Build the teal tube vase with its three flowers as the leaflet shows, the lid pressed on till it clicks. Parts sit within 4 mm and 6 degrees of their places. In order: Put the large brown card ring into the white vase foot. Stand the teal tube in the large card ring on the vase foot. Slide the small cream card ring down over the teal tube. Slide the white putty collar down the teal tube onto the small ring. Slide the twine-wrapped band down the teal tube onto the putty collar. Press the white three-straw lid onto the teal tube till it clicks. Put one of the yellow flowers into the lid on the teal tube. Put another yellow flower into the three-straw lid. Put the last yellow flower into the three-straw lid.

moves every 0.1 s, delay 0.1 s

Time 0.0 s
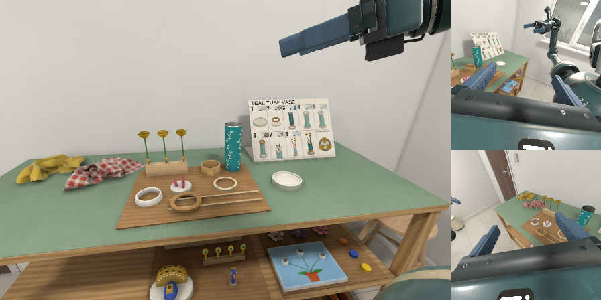C522 R525493331417528547548496587110e613539297 L434505278586507550550502414110e377570220 E469523

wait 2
B501497499
B502493498
B503490497
B503488497
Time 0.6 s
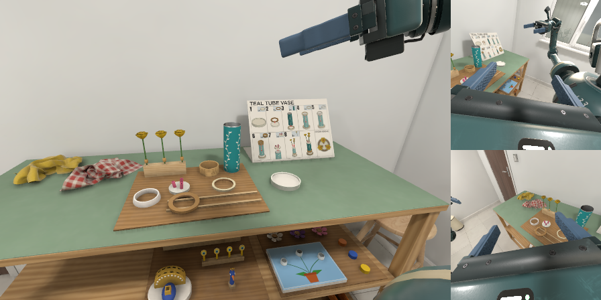C522 R525493331417528547548496587110e613539297 L434505278586507550550502414110e377570220 E469523

B504485496
B505482495
B506479494
B506477493
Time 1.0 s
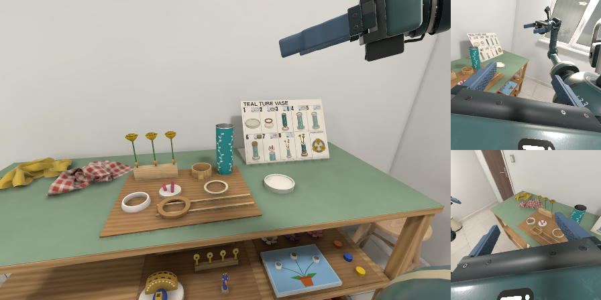C522 R525493331417528548548496587110e613539297 L434505278586507550550502414110e377570220 E469523

B507474492
B507472492
B508469492
B509468491
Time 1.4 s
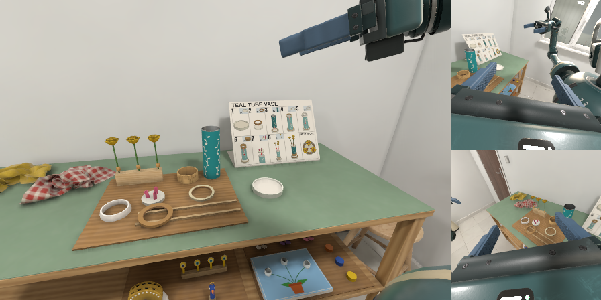C522 R525493331417528547548496587110e613539297 L434505278586507550550502414110e377570220 E469523

B509466490
B509465490
B510464490
B510462489
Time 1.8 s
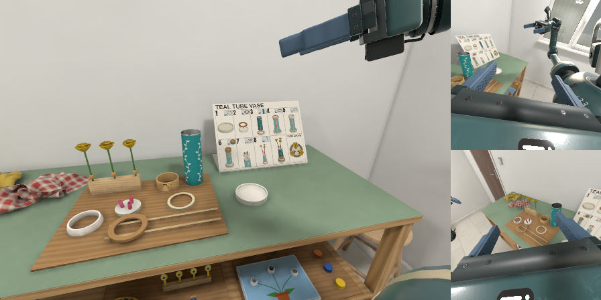C522 R525493331417528548548495587110e613539297 L434505278586507550550503413110e377570220 E469523

B510462489
B510461489
B510461489
B511461489
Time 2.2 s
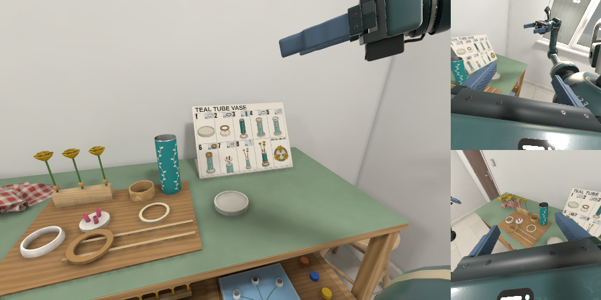C522 R525493331417528547548496587110e613539297 L434505278586507550550502413110e377570220 E469523

B511462489
B510461489
B510462489
B510463489
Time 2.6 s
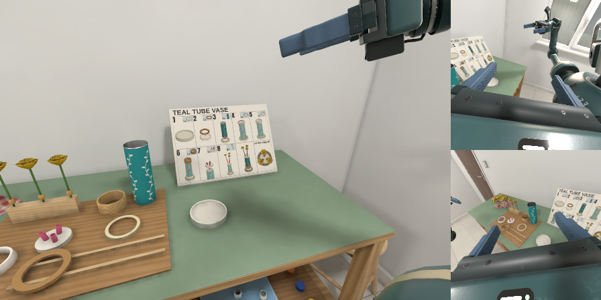C522 R525493331417528547548496587110e613539297 L434505278586507550550502413110e377570220 E469523

B510464490
B509465490
B509467491
B508469491
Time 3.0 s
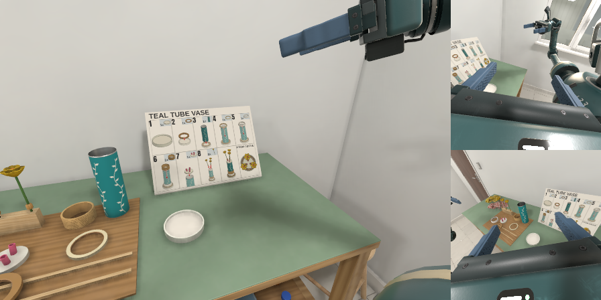C522 R525493331417528547548496587110e613539297 L434505278586507550550502413110e377570220 E469523

B508471492
B507472492
B507475493
B506478494
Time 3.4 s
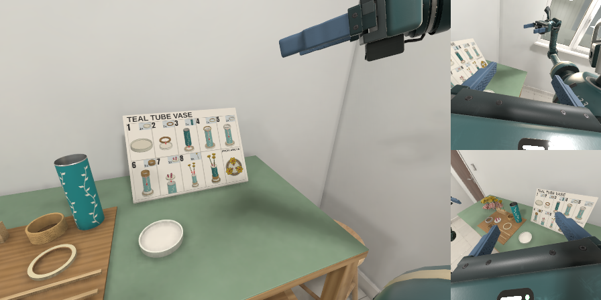C522 R525493331417528547548496587110e613539297 L434505278586507550550502413110e377570220 E469523

B505480494
B504483495
B504486496
B503489497
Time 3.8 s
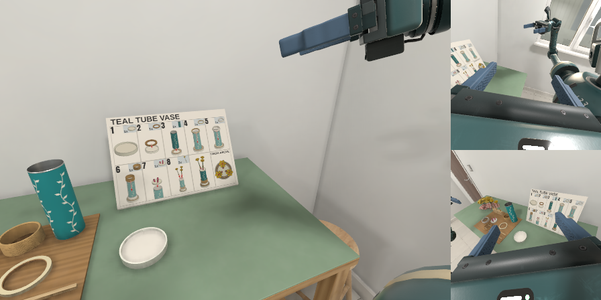C522 R525493331417528547548496587110e613539297 L434505278586507550550502413110e377570220 E469523

B502492498
B502495499
hold
hold
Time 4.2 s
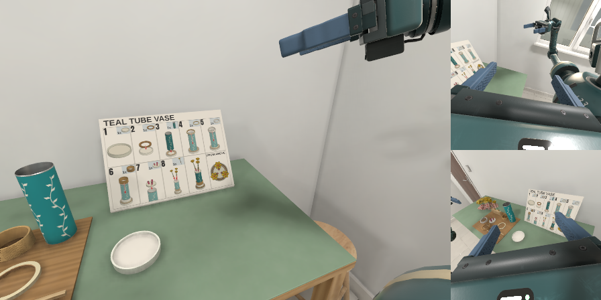C522 R525493331417528547548496587110e613539297 L434505278586507550550502413110e377570220 E469523

hold
hold
hold
E502501
E518505
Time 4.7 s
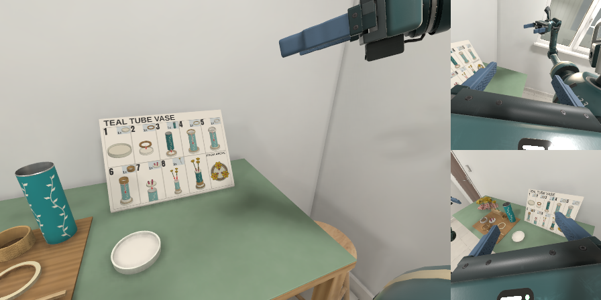C522 R526493331417528548548496587110e613539297 L434505278586507550550502413110e377570220 E470523

E547512
E582520
E609527
E622531
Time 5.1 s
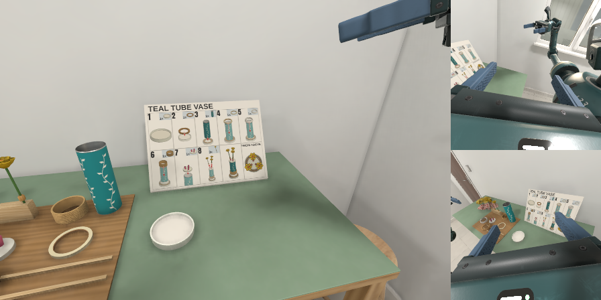C527 R555491320434528569571496570110e630537262 L452503295597507523523502403110e381568256 E486527

E618530
E598525
E564516
hold
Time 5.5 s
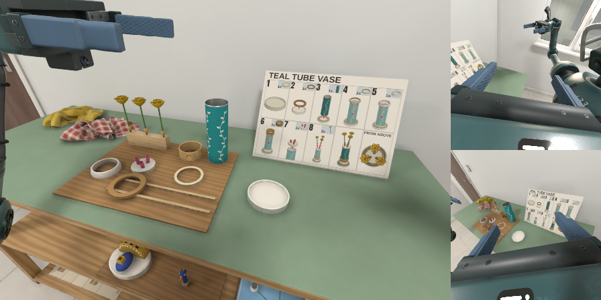C533 R592488287470528591595496532110e633534203 L488500309598507479479502402110e407565305 E512534

hold
hold
hold
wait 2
L499505504499498502500
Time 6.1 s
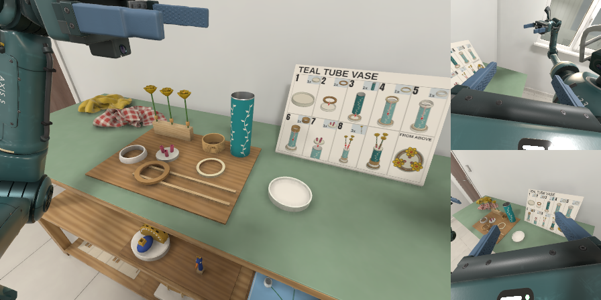C534 R594488283475528592596496528110e632534197 L492500310596507475474502403110e411564309 E514534

L498511509498495504500
L497518515497492507500
L496524521495489509500
L494528524494488511500
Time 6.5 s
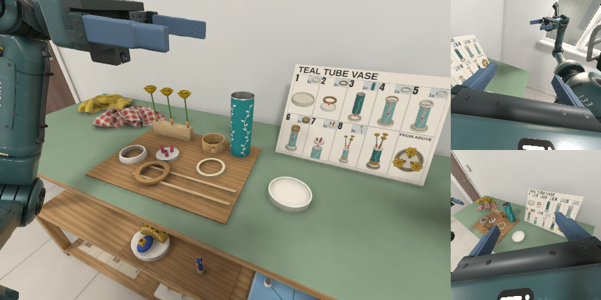C534 R594488283475528592596496528110e632534197 L491506315598514483483497401110e405565306 E514534

L492530525494487512500
L490530525495487512500
L489530524495487512500
L487531524494486512500
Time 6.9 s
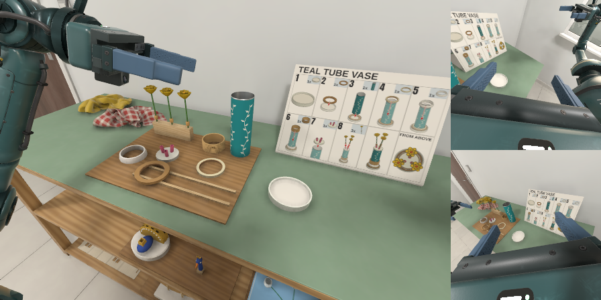C534 R594488283475528592596496528110e632534197 L487518326596529500504488401110e397563300 E514534

L486532523494486511500
L485532522494487511500
L484532522494487512500
L482532522495487512500
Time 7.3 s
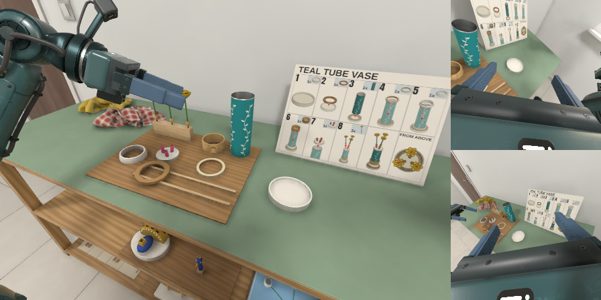C534 R594488283475528592596496528110e632534197 L481532336588546515526481405110e391561295 E514534

L482532520495487512500
L480533520494487512500
L480533519494487512500
L479533518494486512500
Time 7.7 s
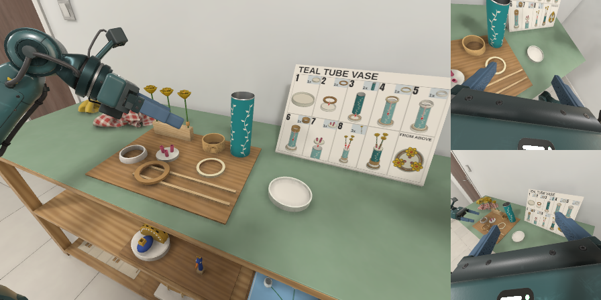C534 R594488283475528592596496528110e632534197 L473546345574562527548480414110e387559292 E514534

L479533517494486512500
L478534516494487512500
L478534515495487511500
L477534513495487512500
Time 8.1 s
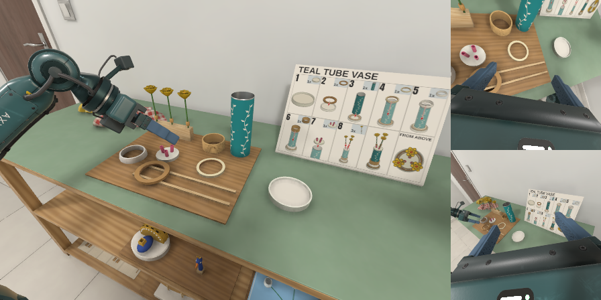C534 R594488283475528592596496528110e632534197 L464561353556576534567483428110e386558290 E514534

L477534512494487512500
L478534512494487511500
L478534510494487512500
L478533508495488512500
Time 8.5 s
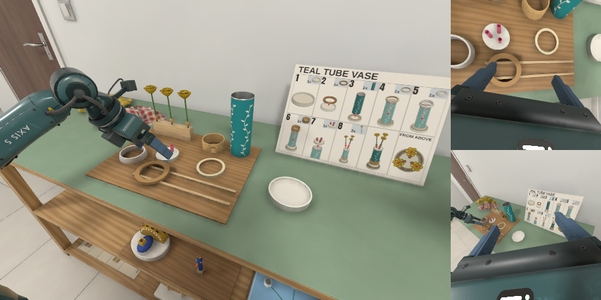C534 R594488283475528592596496528110e632534197 L454576359534587536582490444110e386559290 E514534

L481529507496489510500
L485523504496491507500
L490515503497494505500
L496507501
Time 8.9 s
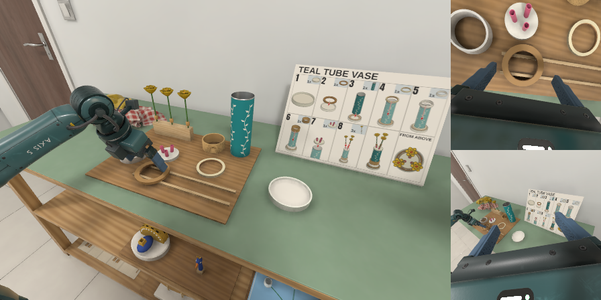C534 R594488283475528592596496528110e632534197 L446588361517592534590499457110e388561291 E514534

L499502500500499501500
hold
hold
L504504507
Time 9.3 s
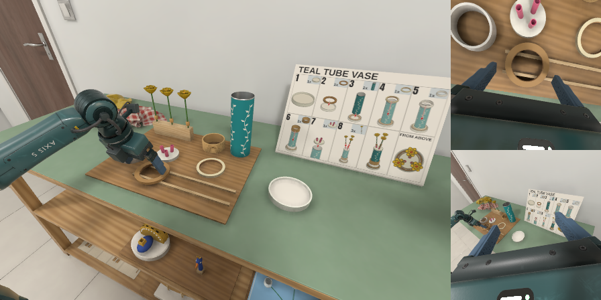C534 R594488283475528592596496528110e632534197 L446589362515593534591500459110e388561291 E514534

L508508512501501501500
L508510511
L505510507501500500500
L502510503
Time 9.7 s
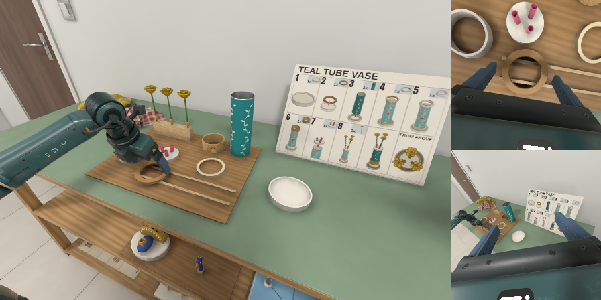C534 R594488283475528592596496528110e632534197 L448592366515593535591501458110e391563294 E514534

L500509501
L500505500
hold
hold
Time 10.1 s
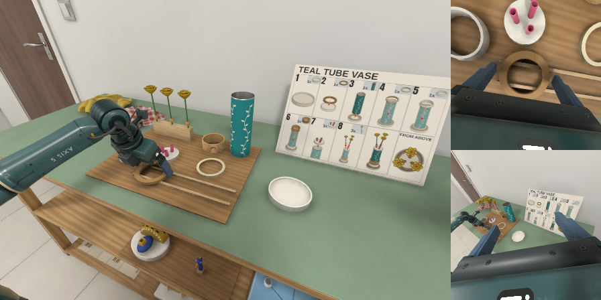C534 R594488283475528592596496528110e632534197 L449595366515592535591501458110e391564294 E514534

L500500500500500500484
hold
hold
hold
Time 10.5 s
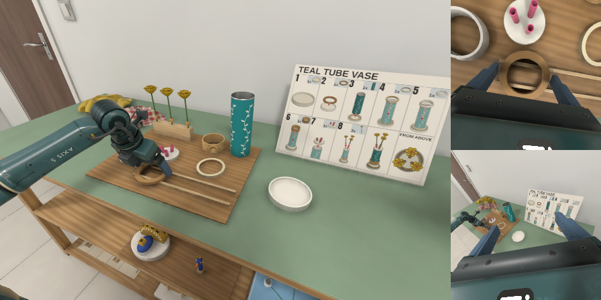C534 R594488283475528592596496528110e632534197 L449595366515592535591501458100e391564294 E514534

hold
hold
L501492500
L505484499500501500500
L517483496500504500500
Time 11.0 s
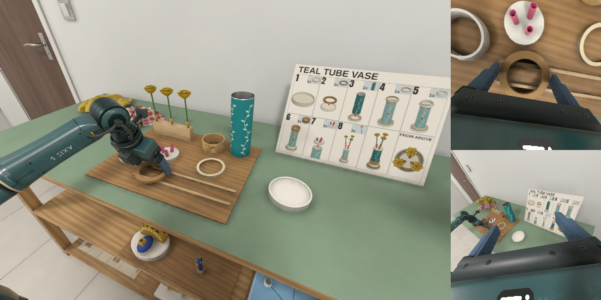C534 R594488283475528592596496528110e632534197 L450592366515592535591501458099e392563295 E514534

L529487493500509500500
L541489491500512500500
L548491489500514500500
L551495488499515500500
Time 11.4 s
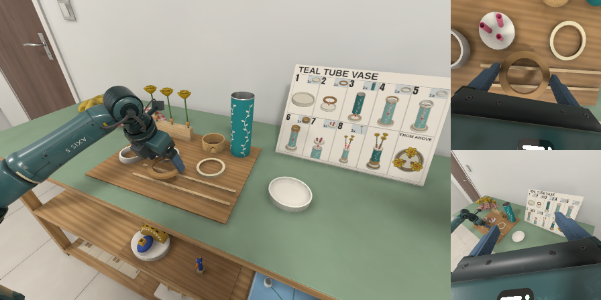C534 R594488283475528593596496528110e632534197 L466587362520592532582501443099e400565302 E514534

L551497488499515500500
L551498488500515499500
L552499488500515499500
L551501488500515500500
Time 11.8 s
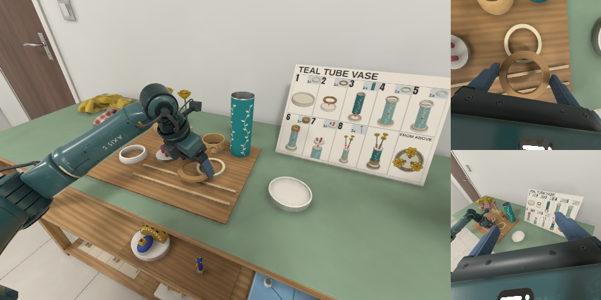C534 R594488283475528593596496528110e632534197 L488586356527593526567501426099e413567310 E514534

L551502487500515500500
L551502486499514499500
L550502486499514499500
L550501485500515500500e539502508
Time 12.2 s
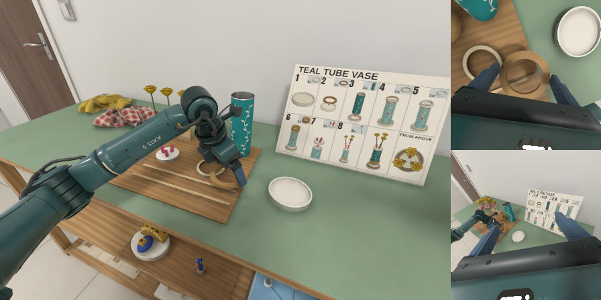C534 R594488283475528593596496528110e632534197 L511587350532593518550500413099e429567315 E514534

L550500485500514500500
L547499485500513500500
L541499486500512499500
L531498489500509499500
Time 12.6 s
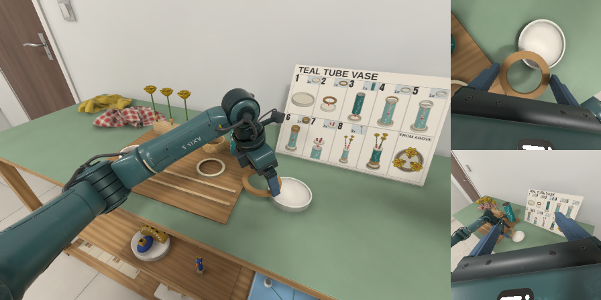C534 R594488283475528592596496528110e632534197 L531587344535593511531500405099e446566318 E514534

L521499493500506499500
L510499497
hold
L500500500
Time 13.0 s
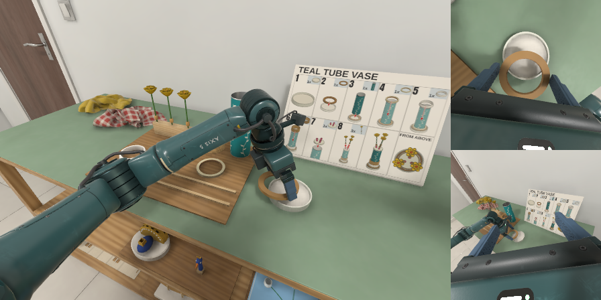C534 R594488283475528592596496528110e632534197 L537586342536593510526500403099e450566318 E514534

hold
L501500500
L505503502500500501500
L511506504
L517509505501500500500
L520511506
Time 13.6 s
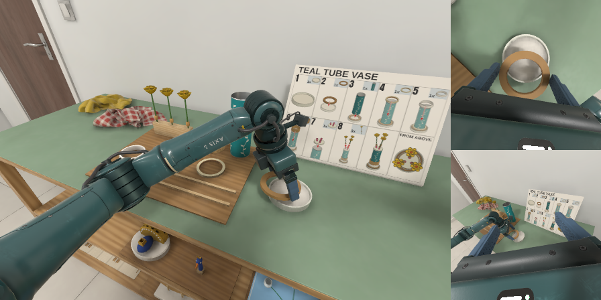C534 R594488283475528592596496528110e632534197 L540588343535593510526500403099e454565318 E514534

L516511505501500500500
L510511503
L505511501
L502510501
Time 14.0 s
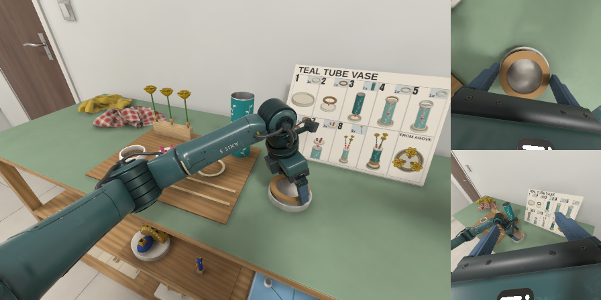C534 R594488283475528592596496528110e632534197 L546593344535593510526501403099e459566317 E514534

L501506500
hold
hold
hold
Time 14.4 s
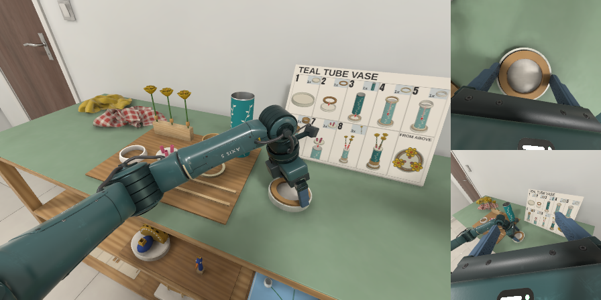C534 R594488283475528592596496528110e632534197 L547595344536593511526501403099e459567316 E514534

L499500500500500500510
L499500500500500500508
hold
hold
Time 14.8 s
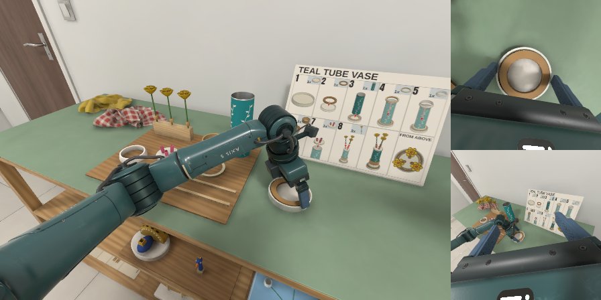C534 R594488283475528592596496528110e632534197 L546595344536593511526501403107e458567316 E514534

L500496500
L500488501
L498477505500497500485
L492467511501493499500
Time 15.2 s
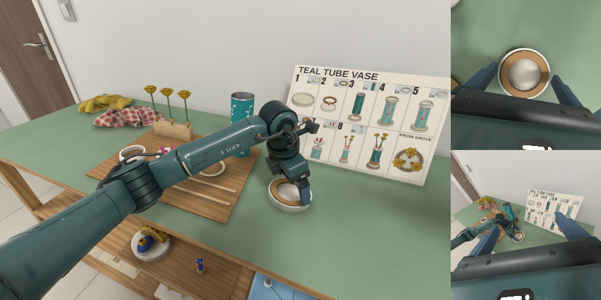C534 R594488283475528592596496528110e632534197 L546590345535593511527501404099e459564317 E514534

L487460516502489498500e495484506
L483458520502487498500e494484505
L482457521502486498500
L481456522502485497500
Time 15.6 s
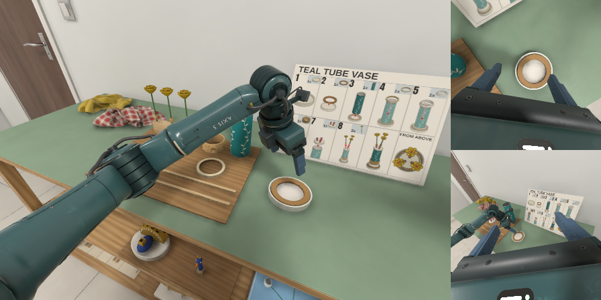C534 R594488283475528592596496528110e632534197 L539572353536591520545503411092e456556320 E514534

L479457522502485497500
L478459523502486498500
L478461526502486498500
L477463529502485497500
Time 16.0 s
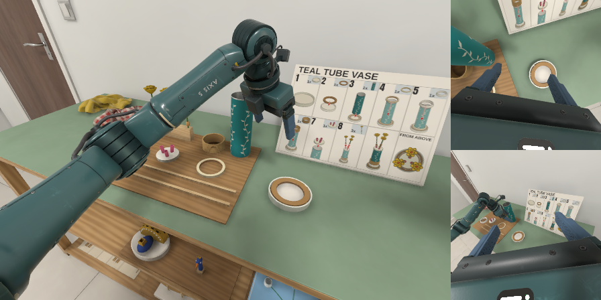C534 R594488283475528593596496528110e632534197 L530554364534589530563502423092e453546322 E514534

L476468534502484497500
L476476538502484497500
L478486541502485497500
L480495542502486498500
